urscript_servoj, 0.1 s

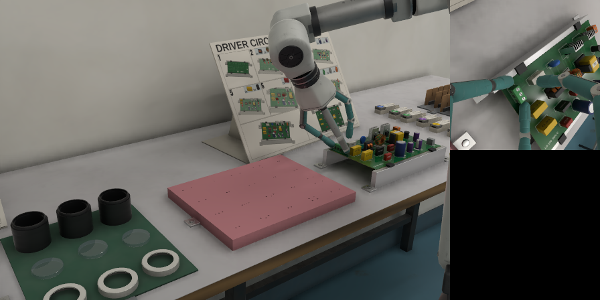R joints 75 85 -89 107 -119 103 19, 318 -580 57, -27 -52 -81, -95 1 31, 34, tips 0 -23 199, 20 12 199, -21 11 200. Torso joints 350. Base. Camera 47 425 457, 46 -80 -38, -87 -50 0
servoj([1.3029, 1.4759, -1.5480, 1.8668, -2.0835, 1.8034, 0.3282])
rq_move(205)
set_thumb([0.000, -0.023, 0.199])
set_index([0.020, 0.012, 0.199])
set_middle([-0.021, 0.011, 0.200])
set_torso([0.350])
set_base([0.000, 0.000, 0.0000])

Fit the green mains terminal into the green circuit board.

servoj([1.3260, 1.5225, -1.5200, 1.8915, -2.0430, 1.8032, 0.2903])
rq_move(180)
set_thumb([0.000, -0.034, 0.199])
set_index([0.030, 0.017, 0.199])
set_middle([-0.031, 0.017, 0.199])
set_base([0.000, 0.000, -0.0003])
